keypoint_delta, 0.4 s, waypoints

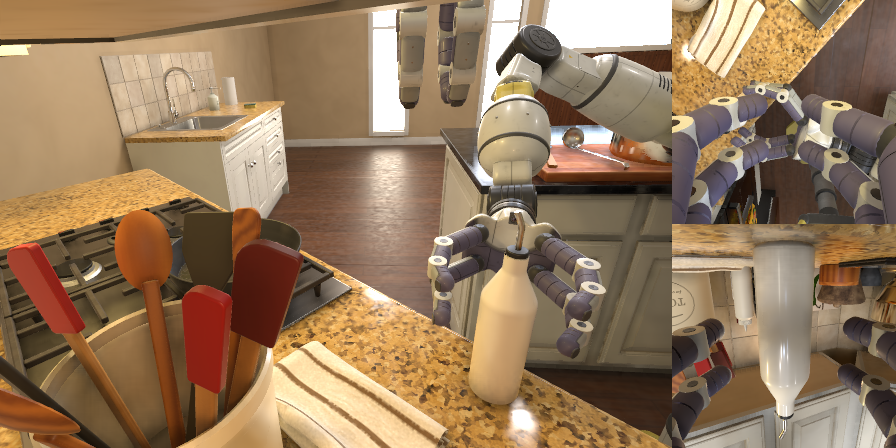R 208 321 403, -40 4 -91, 92 1 -40, 129, tips 30 -77 235, 29 78 235, -29 77 234, -29 -77 234. L 124 54 533, 0 100 -7, 12 7 99, 36, tips 29 31 234, 29 -31 235, -29 -31 234, -29 30 234. Camera 427, -2 42 91, 100 4 0

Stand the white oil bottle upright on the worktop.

R529474569498501501507501499t500500500i500501500m500500500r500499500 L500500500499500496500501505t500500500i500500500m500500500r500500500
